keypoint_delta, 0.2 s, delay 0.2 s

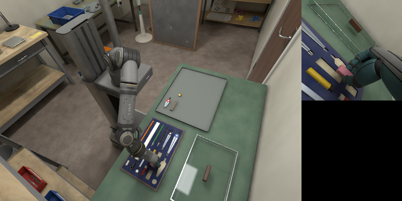R -66 739 213, 0 100 1, 87 1 -50, 14, tips 13 25 105, 18 52 106, 4 52 105. Base. Camera 799, -8 79 61, 99 11 0

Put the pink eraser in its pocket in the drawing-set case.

R474524451512500491488499505t502508498i500495499m500497499 B500500500
